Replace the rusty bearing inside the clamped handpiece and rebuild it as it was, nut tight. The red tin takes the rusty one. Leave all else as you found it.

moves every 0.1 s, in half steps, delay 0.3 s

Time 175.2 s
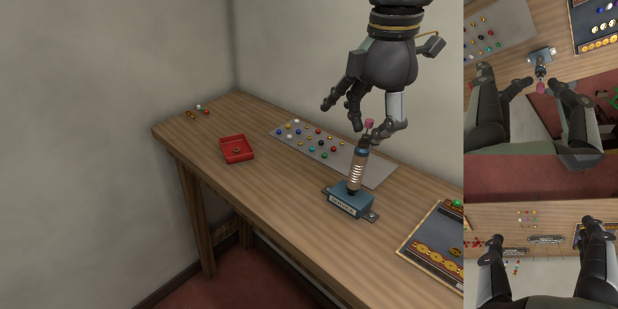C538 R607547231500600500433499574126t500425645i523574647m500574647r477574647e559450176 L549566349500600500528500404023t500521644i523414642m500480646r477410639e476467343

L438456453r500493494
L432476451i500496496m500497500r500496496
L441486456i500497497
L458492469i500497497r500498498
L474496481
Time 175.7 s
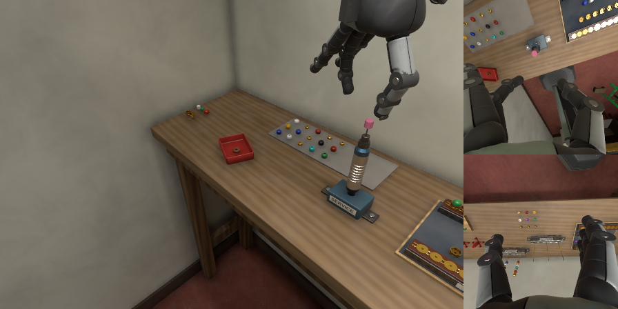C538 R607547231500600501433499574126t500425645i523574647m500574647r477574647e559450176 L540546341501600501527500404058t500539645i523400631m500463647r477401632e467453343

L487498489
hold
Li500496496
hold
hold
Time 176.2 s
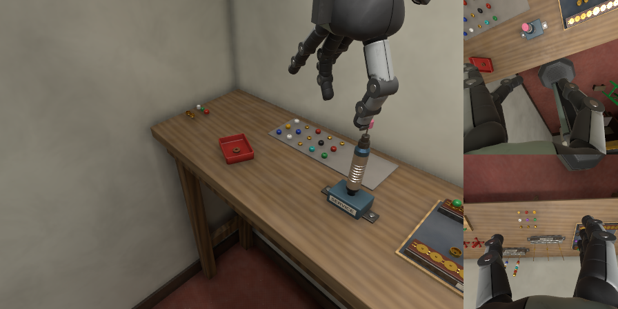C538 R607547231500600500433499574126t500425645i523574647m500574647r477574647e560450176 L532545335500600500527500404059t500540645i523400632m500462647r477397629e460450347

hold
hold
hold
hold
hold
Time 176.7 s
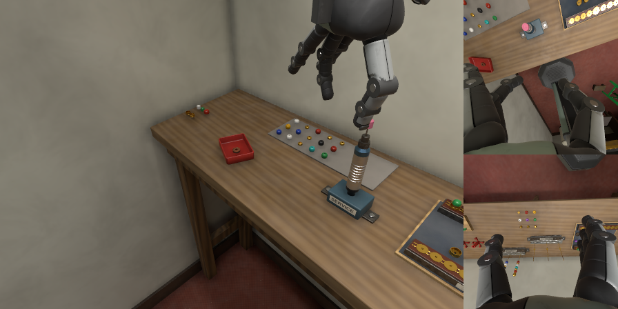C538 R607547231500600500433499574126t500425645i523574647m500574647r477574647e560450176 L532545335500600500528500404059t500540645i523400632m500462647r477397629e460450347

hold
hold
hold
hold
hold
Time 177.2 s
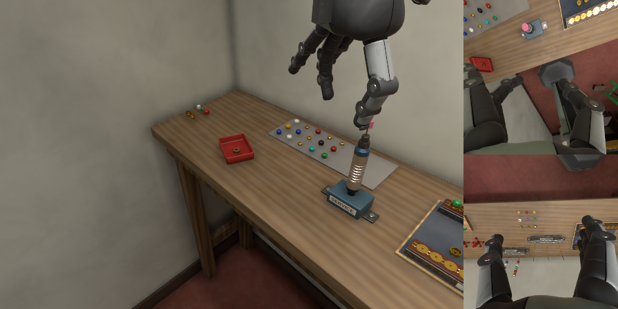C538 R607547231500600500433499574126t500425645i523574647m500574647r477574647e560450176 L532545335500600500527500404059t500540645i523400632m500462647r477397629e460450347

done
